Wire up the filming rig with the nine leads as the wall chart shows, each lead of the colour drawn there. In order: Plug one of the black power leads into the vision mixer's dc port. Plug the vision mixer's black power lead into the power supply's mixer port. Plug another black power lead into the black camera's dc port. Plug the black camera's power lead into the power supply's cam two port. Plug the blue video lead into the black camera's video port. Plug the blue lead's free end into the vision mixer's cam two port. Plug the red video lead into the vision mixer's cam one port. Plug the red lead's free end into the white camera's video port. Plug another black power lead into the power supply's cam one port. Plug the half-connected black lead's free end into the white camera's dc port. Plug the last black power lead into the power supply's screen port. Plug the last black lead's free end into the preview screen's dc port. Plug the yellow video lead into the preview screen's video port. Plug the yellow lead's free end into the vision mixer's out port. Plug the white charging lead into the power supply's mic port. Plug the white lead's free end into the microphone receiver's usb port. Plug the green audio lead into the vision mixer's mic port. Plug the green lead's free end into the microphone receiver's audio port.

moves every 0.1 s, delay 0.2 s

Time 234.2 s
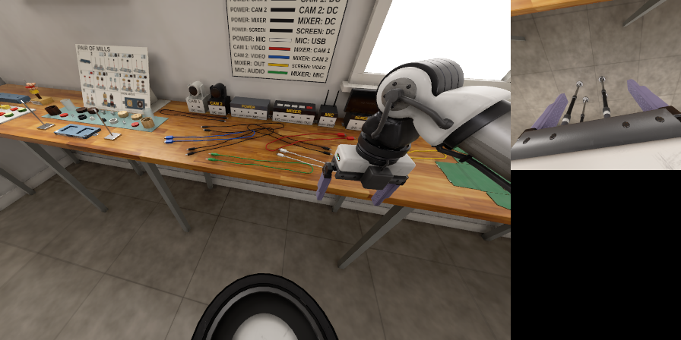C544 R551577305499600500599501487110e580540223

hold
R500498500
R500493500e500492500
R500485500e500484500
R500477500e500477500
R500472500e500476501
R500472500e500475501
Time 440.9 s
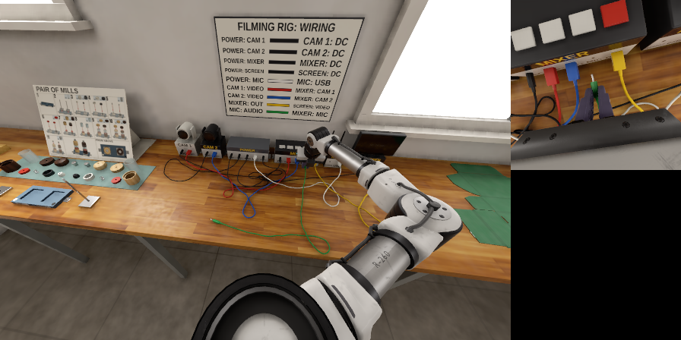C544 R559642399505593535599500487010e579576291

hold
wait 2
R504502504499500501500
R507503508
R507503511
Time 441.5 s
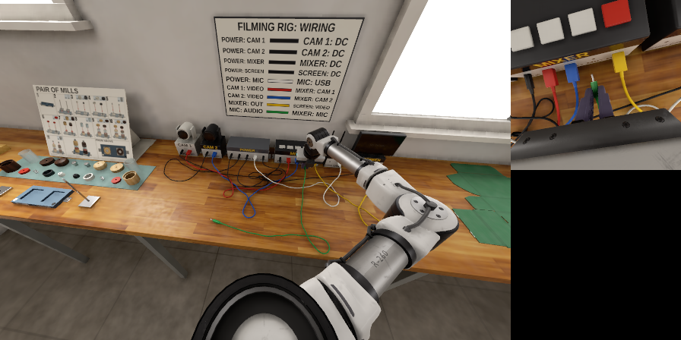C544 R559642399505593536599500487010e579576292

R503501511
R502499511
R501499510
R501500510
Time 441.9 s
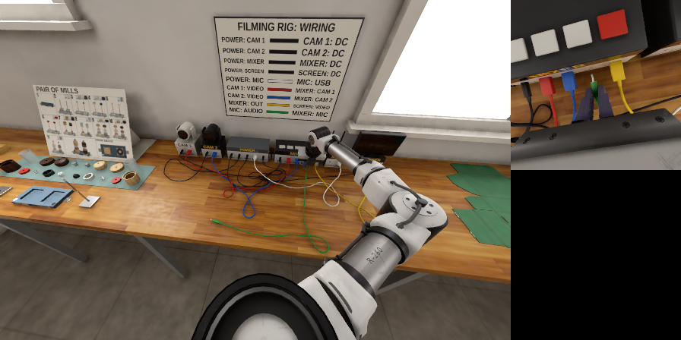C544 R562643403504594534599501487010e577578295

R501500509
R500499509e495498507
R500500510e495499506
R501499511e496498507
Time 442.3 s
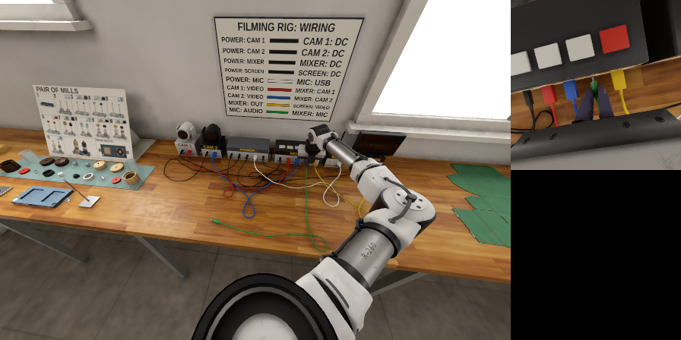C544 R562643406504594534599500487010e575579298

R501499512502500500500
hold
hold
R500500503
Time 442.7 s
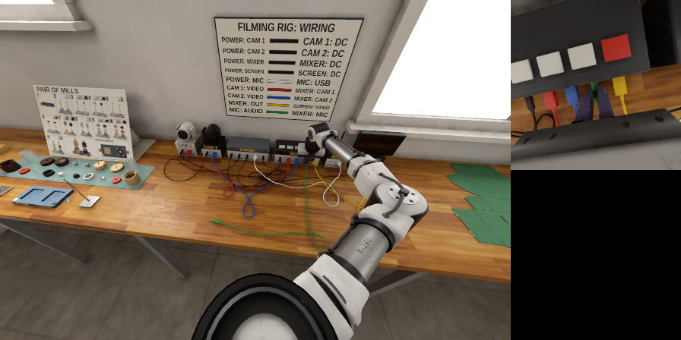C544 R563643409504594533599501487010e573578301

R499500499
R499500498
hold
hold
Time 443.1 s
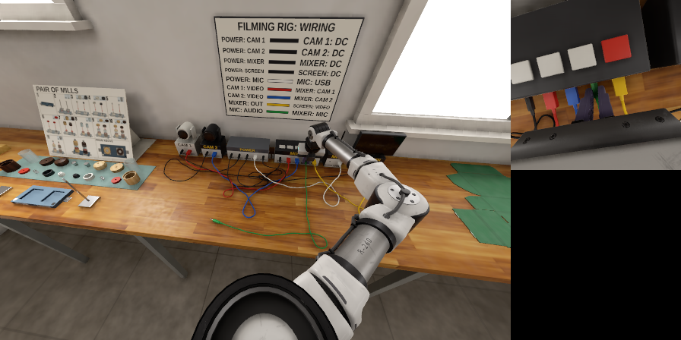C544 R563643409504594534599501487010e574578300

R499500499499500501513
hold
hold
hold
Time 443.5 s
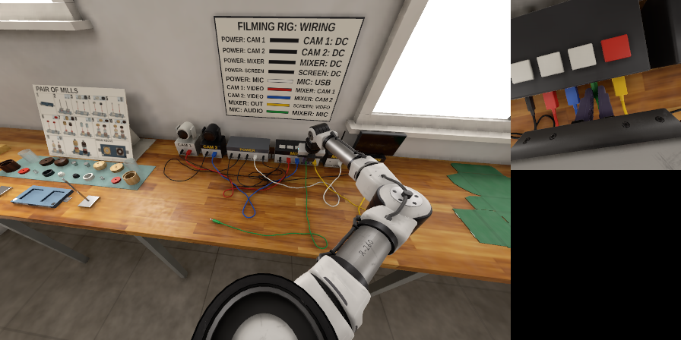C544 R563643409504594535599501487010e574578299

hold
hold
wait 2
R499488496
R497477492500499500500
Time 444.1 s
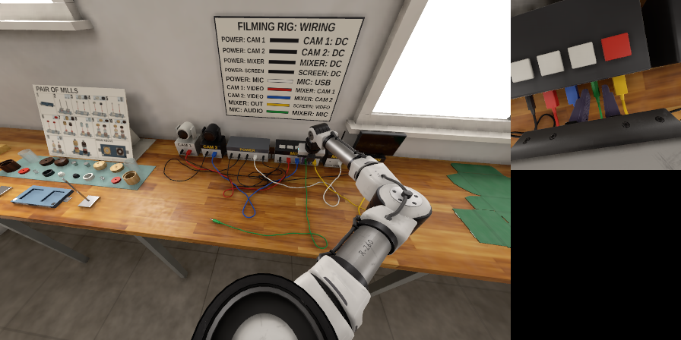C544 R562643408503594535599501487023e574578299

R490470487500496500500
R481474483500493500500e508483487
R467484476500488500500e509488486
R458494471500484500500e510493483
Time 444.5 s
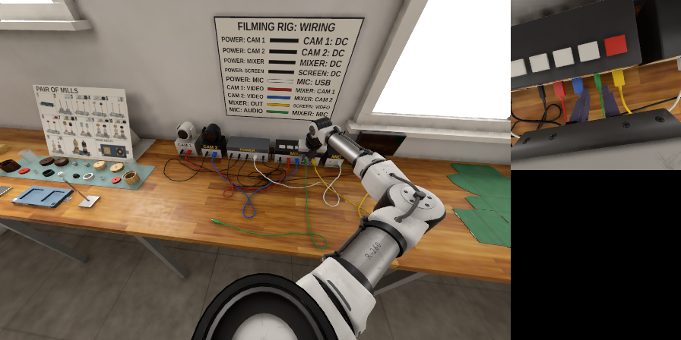C544 R560634405502594535600501490023e576575297

R452501467499482500500e509500485
R451502467499481500500e507498487
R451501467499481500500
R451502466499481500500
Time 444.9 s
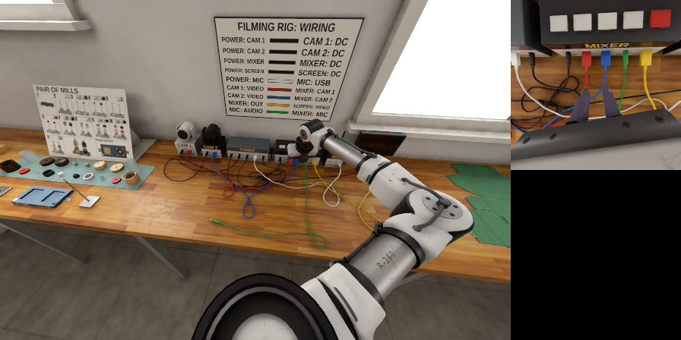C544 R543631393495594535599501511023e580572290

R452501466499482500500
R452502466499482500500e501499498
R452501466499482500500e500498500
R452501466499481500500e500498501
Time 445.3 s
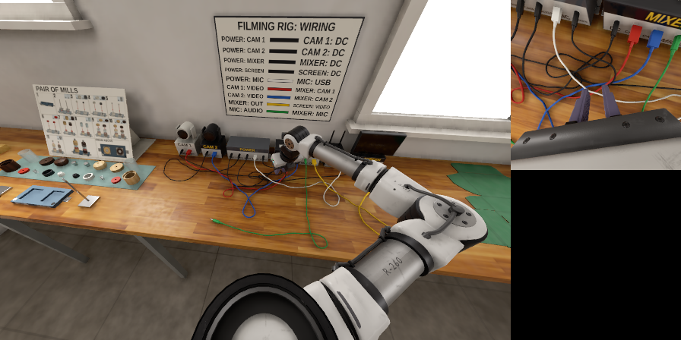C544 R523631380487594532593500536023e581571287

R452501465499481501500e498501504
R452501465500482500500e496499507
R453501465500482500500e494499510
R453500465499482500500
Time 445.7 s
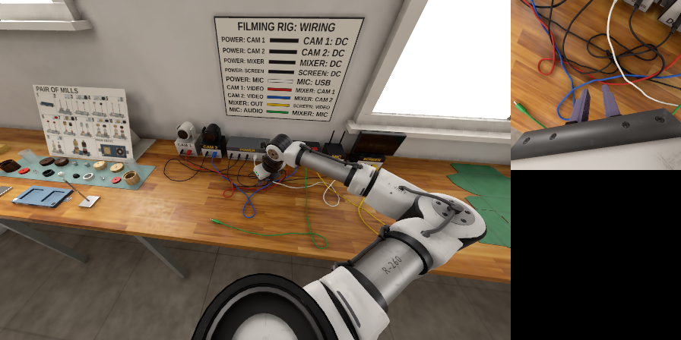C544 R504631366479594528581501559023e581571288

R454500465499482500500
R453501465499482500500
R454501465500482500500e487500521
R454500465500483500500e484499524
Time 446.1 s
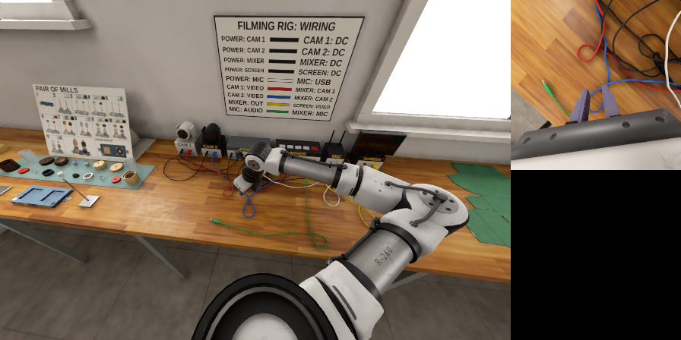C544 R485631352474594522564500577023e578570293

R456500465500483500500e481497525
R458502468499484500500
R470506477499488500500
R482509486500493501500
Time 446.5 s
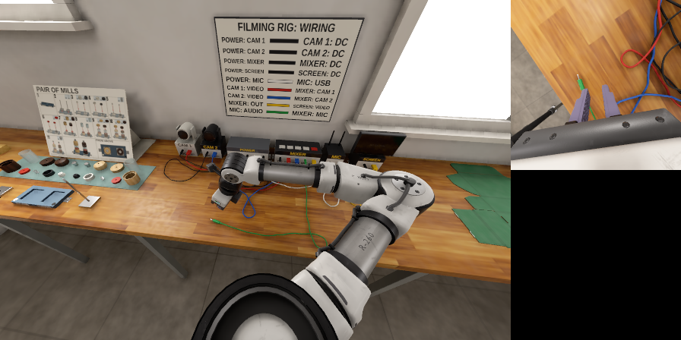C544 R467631339470594515544499590023e572570302

R493508494500497501500
hold
hold
hold
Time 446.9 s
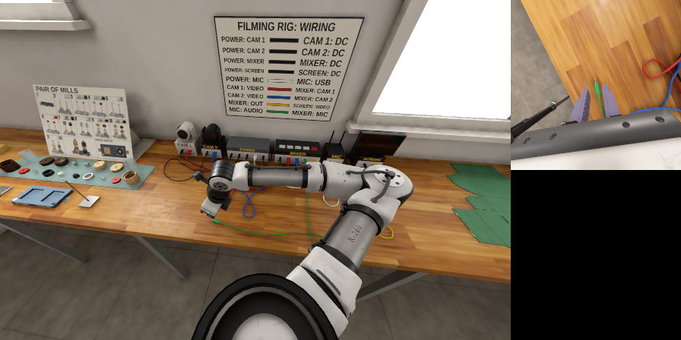C544 R460634333468594512535500594023e567572308

R501510500
R502520499500501500500
R502527498
R502527498500501500500e501511500
R502524499
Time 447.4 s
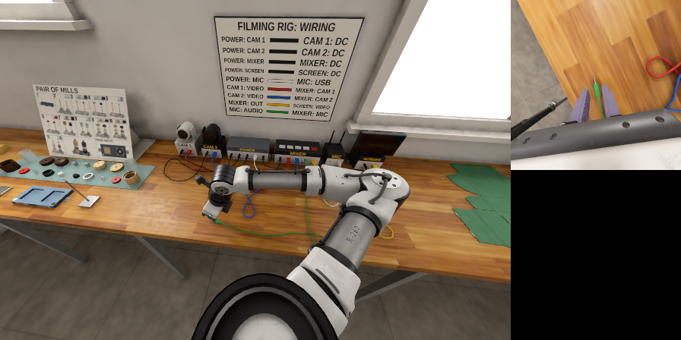C544 R460639333468594512536500593023e567574308

R501519500
R500515500
R500513500
R501508500
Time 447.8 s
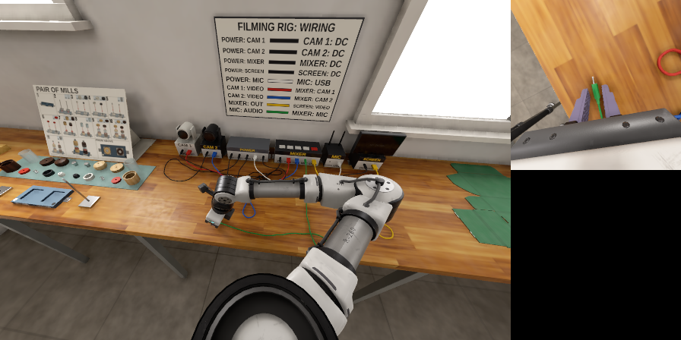C544 R461648333468594512537500593023e567579308

hold
hold
R501505500500500499489
R500504500500500499477
hold
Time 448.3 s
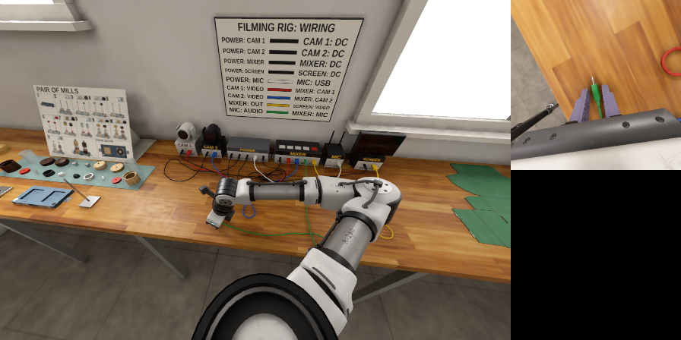C544 R461650333467594512536501593023e567581308

hold
hold
hold
hold
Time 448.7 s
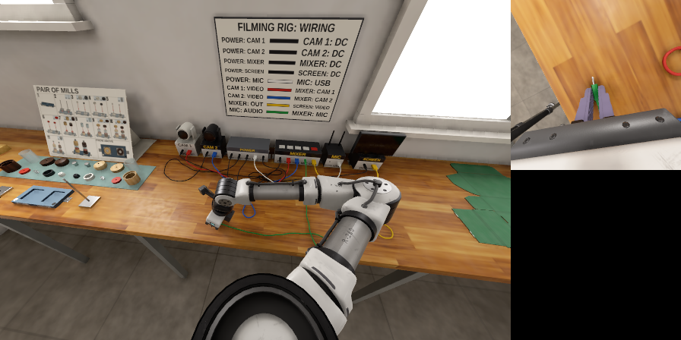C544 R460650332468594512536501593011e567581308

R501502503
R501493502
R501481502
R500470501
R503466501500501500500e503480496
R512468507500504500500e510480489
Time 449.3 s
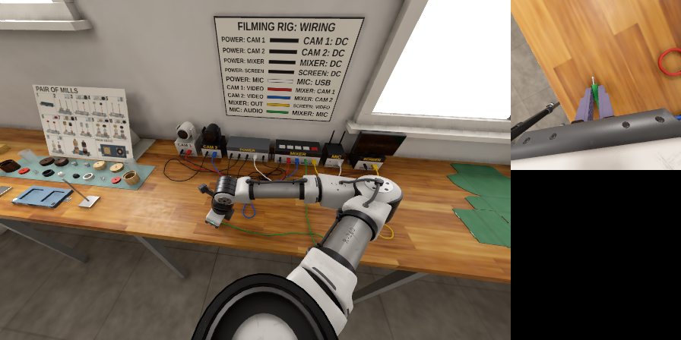C544 R461647332468594512537500593011e567579308

R523473514500507500500e516484481
R536483522500511500500e523490472
R545494526500513500500e523496468
R550499529500515500500
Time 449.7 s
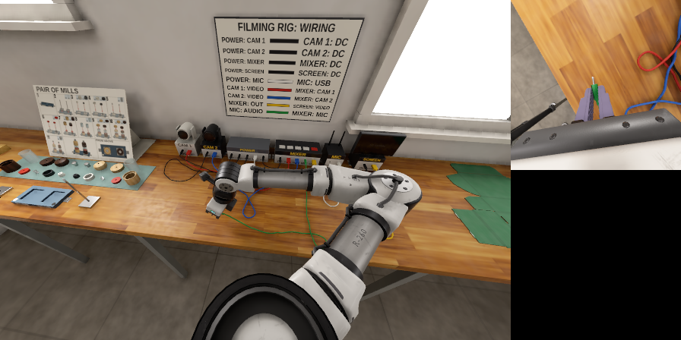C544 R465635335469594514541500591011e571572304

R550500530500515500500
R550500530500515500500
R550500530500515500500e513498475
R551500529500516500500
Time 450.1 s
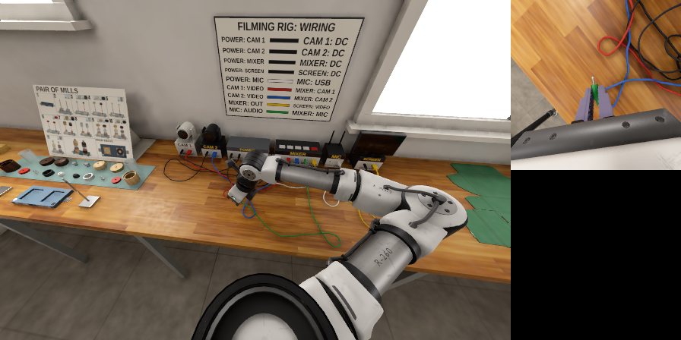C544 R484632346472594520558500581011e579571291

R551500528501516499500
R551499528501515499500
R551500527500515500500e505500487
R552500526500516500500e506499486
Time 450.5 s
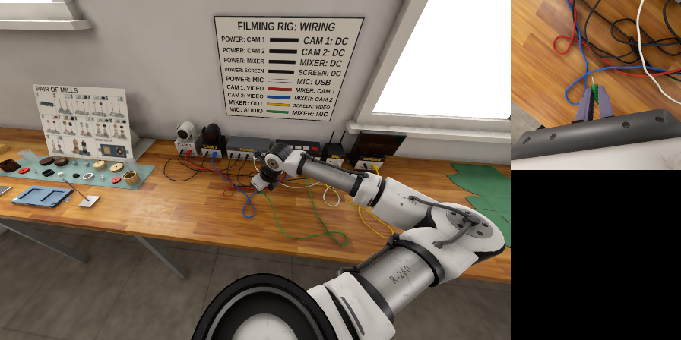C544 R505632358477594525574500567011e584571282

R553500525501516500500e504500489
R554499524501516500500e503500491
R554499523500517500500e502501494
R554499521500517499500e502499494
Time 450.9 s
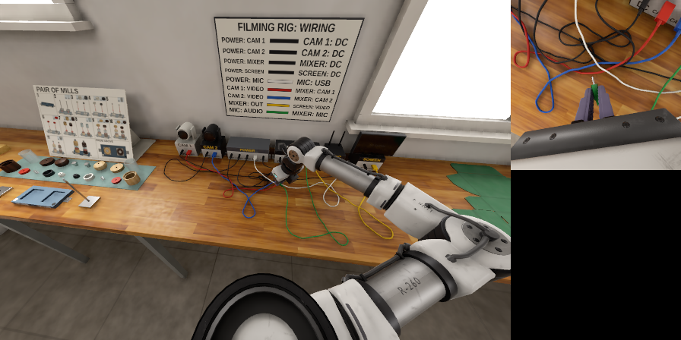C544 R526633369482594530587500550011e586572276

R554499520501517499500e501500497
R555499520501517499500e500499500
R556499519501517500500e500499500
R555500518500517500500e499501503
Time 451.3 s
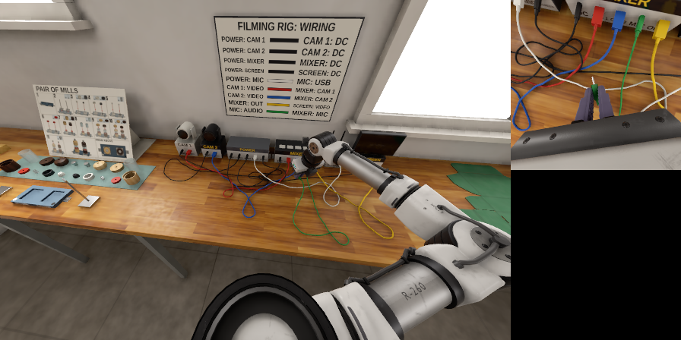C544 R548632377490594533596500529011e587572274

R556499518500517500500e498500505
R555499519501517499500e497501509
R553501520501516499500e495501514
R540510521501512499500
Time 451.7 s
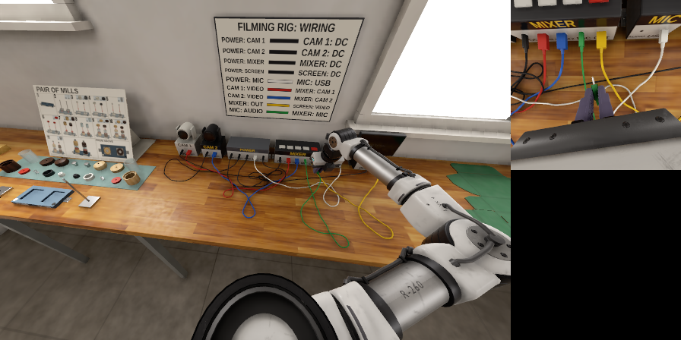C544 R570633384497594534600501505011e586572276

R525519522500508500500
R512523519
R505520515
R501512508
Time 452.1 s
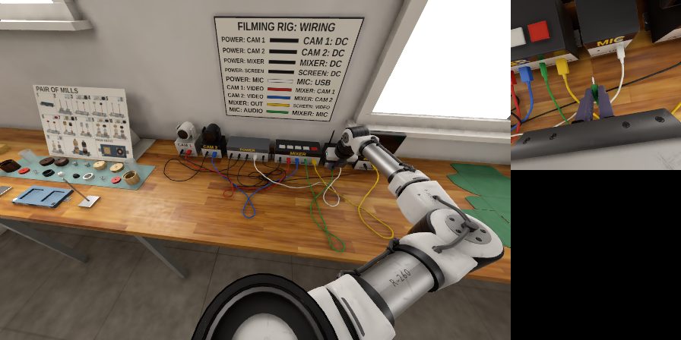C544 R587636392504594534599501488011e584575282

hold
hold
hold
hold
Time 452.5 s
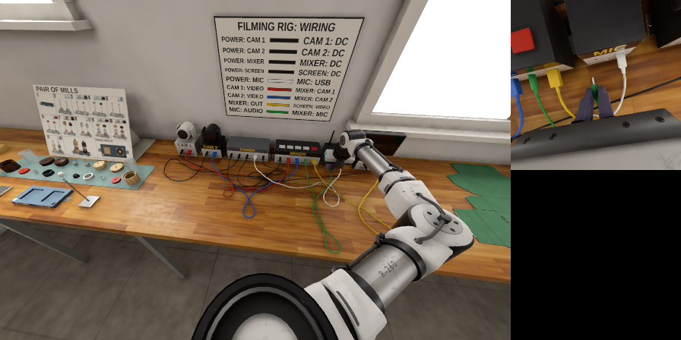C544 R589642396504594534599500487011e582578286

R505502504501500500500
R511503508501500501500
R510503511
R506501512
R502500512
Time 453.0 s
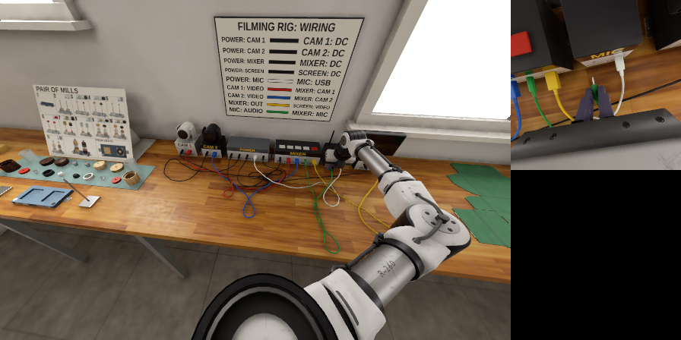C544 R591643397504594535599501487011e581579287

R501499511
R501499510
R501499510
R501500510
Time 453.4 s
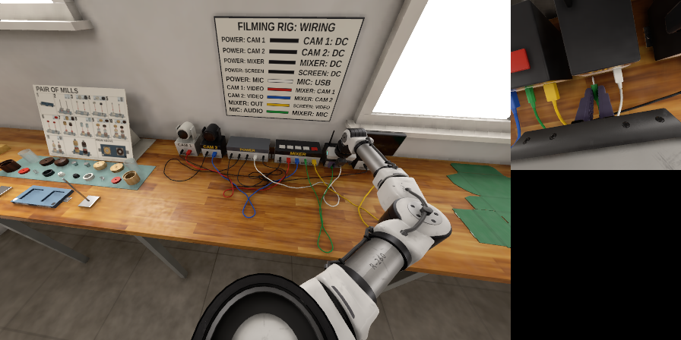C544 R592643402503594534599501487011e579580292

R500499511
R500499511e493497511
R500499512
R500499511
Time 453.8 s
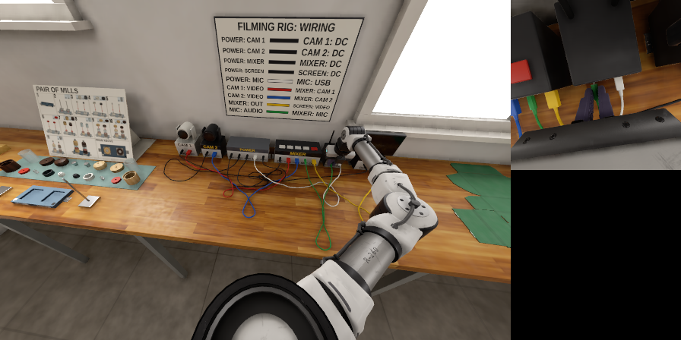C544 R593643405503594533599501487011e576581297

hold
hold
hold
R499499503
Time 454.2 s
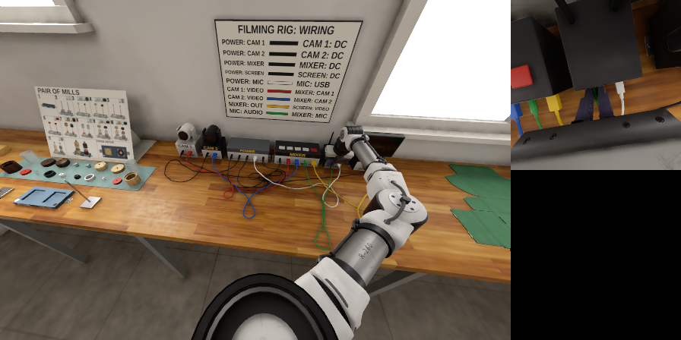C544 R593645406503595532599501487011e574582299

R499500499
R499500498
hold
hold
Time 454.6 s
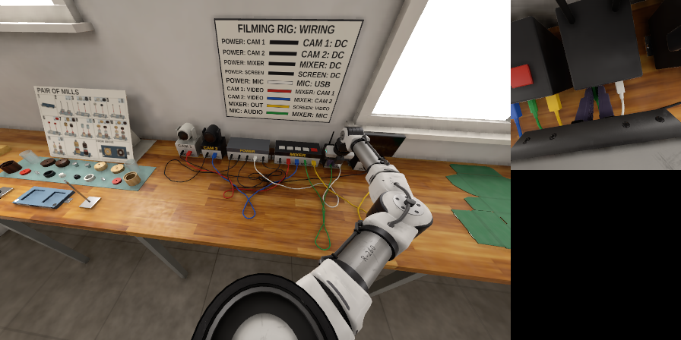C544 R593645405504594534599501487011e575582297

R498499499500500500512
hold
hold
hold
hold
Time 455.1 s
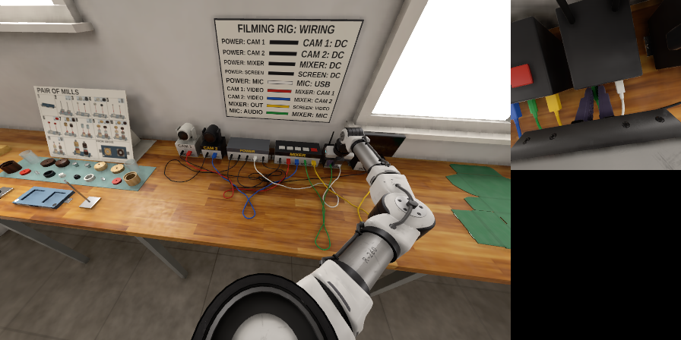C544 R593645406504594535599501486011e576582296

hold
hold
hold
hold
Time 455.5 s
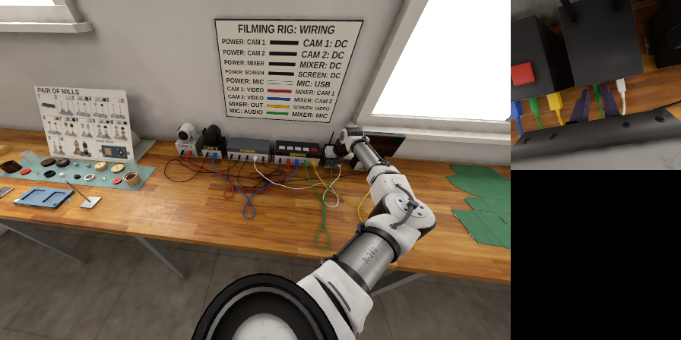C544 R593645405504594535599501487023e576582296

R500490496
R499479491
R498467483
R495464477500499500540e514477477
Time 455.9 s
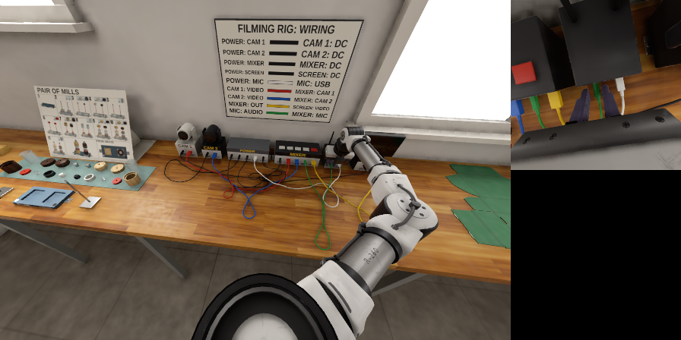C544 R593642404504594535599501486023e576581296

R489465471499500500540
R479470468499500500540
R470477467499500501535
R464483468
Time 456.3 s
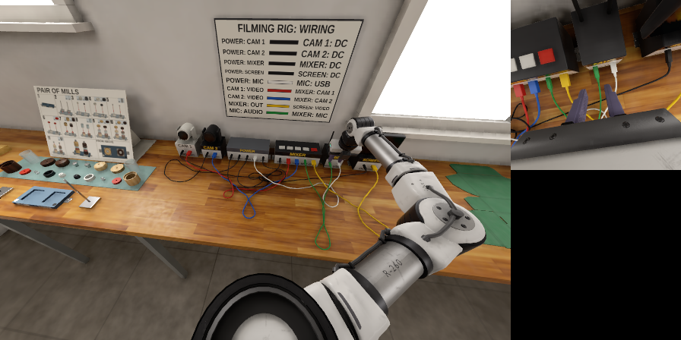C544 R590628395504594535599500487038e582573286

R462487468e508486474
R461487469
R465488471500500500500
R469490475
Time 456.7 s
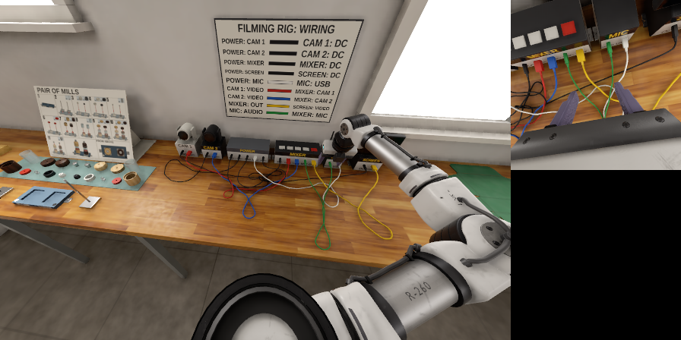C544 R576621382504594535599501487066e586567274

R478493482
R485495489
R493498495
hold
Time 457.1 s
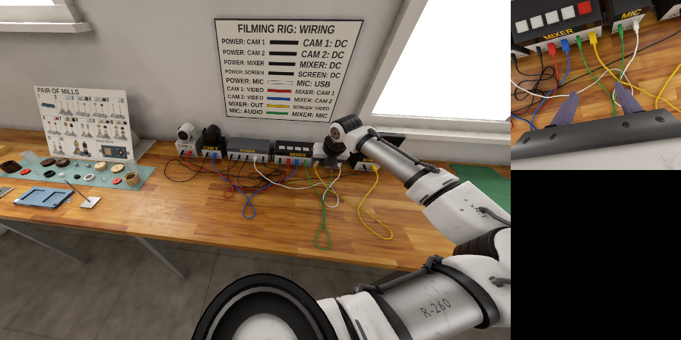C544 R565616374504593535599501487066e588563267

hold
R500500500
hold
hold
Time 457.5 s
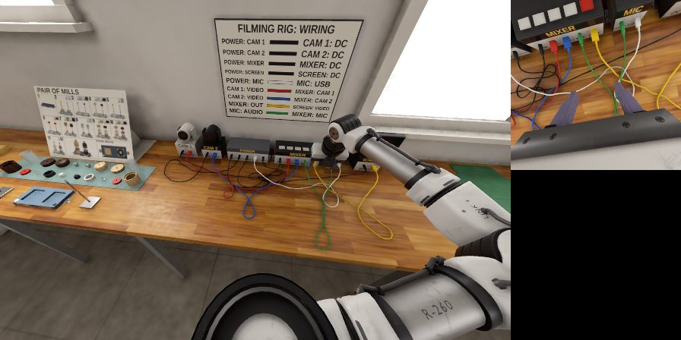C544 R563616373504594535599501487066e588563267

hold
hold
hold
hold
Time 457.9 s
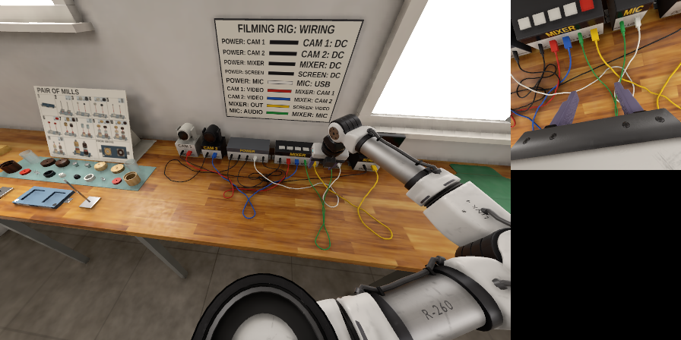C544 R563616373504594535599501487066e588563266

done
